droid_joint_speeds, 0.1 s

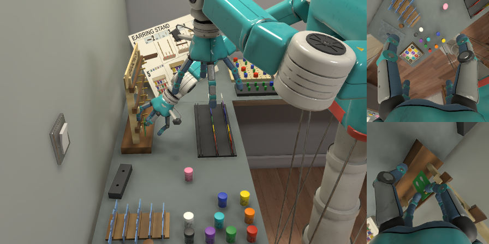R joints 47 39 -63 74 25 -49 71, 622 -268 97, 65 -3 -76, 75 -16 64, 77, tips 0 -58 123, 1 0 119, 0 33 124, -30 0 123. L joints 91 42 -62 92 -81 102 -19, 457 120 428, 0 0 -100, 1 -100 0, 126, tips 0 73 123, 73 0 123, 0 -73 123, -73 0 123. Torso joints 590. Base. Camera 559 861 812, -5 -84 -54, -100 8 -3

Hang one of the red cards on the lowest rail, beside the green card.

[-0.06, -0.09, 0.00, 0.01, -0.50, -0.07, 0.25, 0.42, 0.000, 0.000, 0.000, 0.000, 0.000, 0.000, 0.000, 0.000, 0.000, 0.000, 0.000, 0.000, 0.00, 0.01, 0.00, 0.01, 0.00, 0.00, 0.01, 0.00, 0.000, 0.000, 0.000, 0.000, 0.000, 0.000, 0.000, 0.000, 0.000, 0.000, 0.000, 0.000, 0.000, 0.000, 0.000, 0.00]
